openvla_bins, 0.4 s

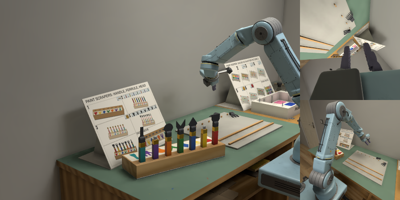R 318 -62 2032, 21 56 81, -52 -63 57, 30. Base. Camera 1526, 0 -97 -26

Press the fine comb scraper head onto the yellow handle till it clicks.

148 171 202 103 109 60 107 128 128 128
